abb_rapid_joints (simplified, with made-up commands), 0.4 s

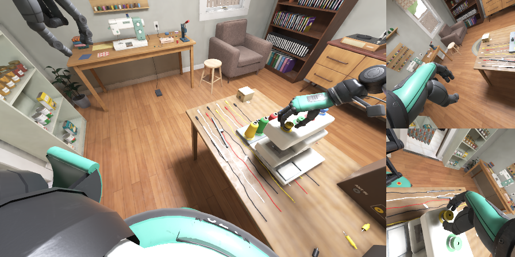R joints 78 47 -76 72 114 -76 -72, 533 -210 266, 1 0 -100, -2 100 0, 35, tips 15 22 124, 24 72 126, 7 72 125, -10 40 66, -21 39 60. L joints 113 107 -63 127 98 -88 22, 318 398 548, 14 0 -99, -99 0 -14, 40, tips 15 -19 125, 24 -74 126, 6 -74 125, -10 -40 66, -21 -40 59. Torso joints 335. Base. Head 20 48. Camera 92 27 647, 60 23 -77, 34 -94 -2
T_ROB_R: MoveAbsJ [78.0,47.4,-76.4,72.0,114.5,-76.1,-72.2], v10, fine, tool0;
T_ROB_R: g_MoveTo 35.4;
T_ROB_R: Set_thumb [15.2,21.8,124.4];
T_ROB_R: Set_index [23.7,71.8,125.5];
T_ROB_R: Set_middle [6.7,72.5,124.9];
T_ROB_R: Set_ring [-9.6,39.9,66.1];
T_ROB_R: Set_little [-21.0,38.9,59.6];
T_ROB_L: MoveAbsJ [113.2,107.2,-63.4,127.4,97.7,-88.4,21.5], v10, fine, tool0;
T_ROB_L: g_MoveTo 39.8;
T_ROB_L: Set_thumb [15.1,-19.2,124.6];
T_ROB_L: Set_index [23.7,-74.1,125.6];
T_ROB_L: Set_middle [5.7,-73.9,125.4];
T_ROB_L: Set_ring [-10.2,-40.1,65.8];
T_ROB_L: Set_little [-21.2,-39.5,59.1];
Set_torso [334.5];
Set_base [0.0,0.0,0.0];
Set_head [20.0,48.0];

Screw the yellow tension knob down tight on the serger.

T_ROB_R: MoveAbsJ [82.4,32.5,-79.3,49.8,115.8,-99.5,-106.0], v300, fine, tool0;
T_ROB_R: g_MoveTo 25.1;
T_ROB_R: Set_thumb [15.2,26.8,124.4];
T_ROB_R: Set_index [23.7,66.8,125.5];
T_ROB_R: Set_middle [6.7,68.5,124.9];
T_ROB_R: Set_ring [-9.6,39.9,65.5];
T_ROB_R: Set_little [-20.8,38.9,59.7];
T_ROB_L: MoveAbsJ [113.3,107.0,-63.2,127.3,97.9,-88.7,21.7], v10, fine, tool0;
T_ROB_L: g_MoveTo 39.9;
T_ROB_L: Set_thumb [15.6,-19.2,124.6];
T_ROB_L: Set_index [23.8,-74.8,125.6];
T_ROB_L: Set_middle [5.7,-74.0,125.4];
T_ROB_L: Set_ring [-10.2,-40.0,65.8];
T_ROB_L: Set_little [-20.8,-39.6,59.2];
Set_torso [333.4];
